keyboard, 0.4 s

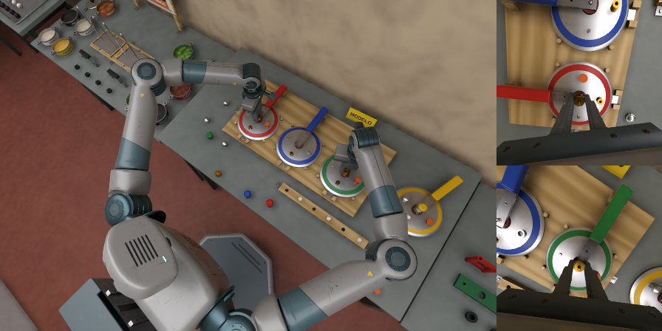R 250 1047 383, 0 100 0, 96 0 -28, 26. L -89 1048 650, 0 100 -1, -40 -1 -92, 27. Base. Camera 1961, -11 92 37, 99 12 0

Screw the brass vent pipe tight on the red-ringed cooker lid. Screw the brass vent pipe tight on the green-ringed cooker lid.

R> e7 x26 L> e7 x27
